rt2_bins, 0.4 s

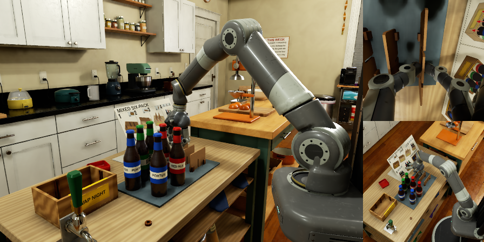R 554 -396 90, 11 -5 -99, 92 -37 12, 1, tips 0 -15 176, 30 121 160, 0 10 178, -30 122 160. Base. Camera 279 697 475, 22 -95 -23, -98 -22 -1

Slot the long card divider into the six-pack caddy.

0 128 128 154 128 128 128 255 128 142 121 128 118 136 128 108 116 128 118 136 128 128 128
